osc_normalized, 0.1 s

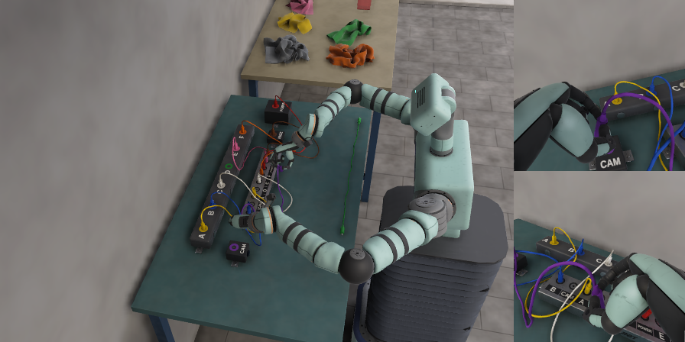R 566 -14 1029, 5 51 -86, 100 -6 2, 4, tips 15 27 90, 15 49 92, 5 38 53. L 636 256 1029, 15 -53 -83, -97 -23 -2, 3, tips 15 -27 90, 16 -49 92, 5 -38 53. Base. Camera 277 1260 2275, 20 -69 -69, -97 -23 -5

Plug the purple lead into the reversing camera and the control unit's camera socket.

[0.109, 0.086, 0.002, 0.083, 0.004, -0.004, 1.00, 0.000, 0.000, 0.000, 0.000, 0.000, 0.000, 0.000, 0.000, 0.000, 0.062, 0.009, -0.050, -0.086, -0.015, 0.004, 0.99, 0.000, 0.000, 0.000, 0.000, 0.000, 0.000, 0.000, 0.000, 0.000, 0.000, 0.000, 0.000]
